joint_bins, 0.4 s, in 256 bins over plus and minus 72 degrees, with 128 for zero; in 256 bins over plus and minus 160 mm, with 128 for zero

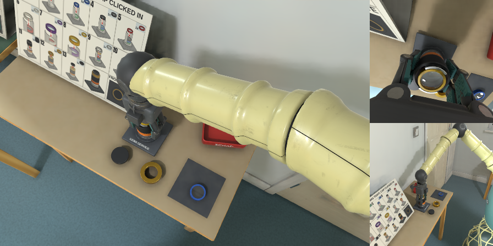R joints 128 12 49 101 -52 -59 77, 696 64 796, 0 -1 -100, -21 -98 1, 55. Torso joints 413. Camera 429 -64 1460, 41 4 -91, 26 -96 8

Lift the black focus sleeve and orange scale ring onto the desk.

129 128 128 128 129 127 127 103 128
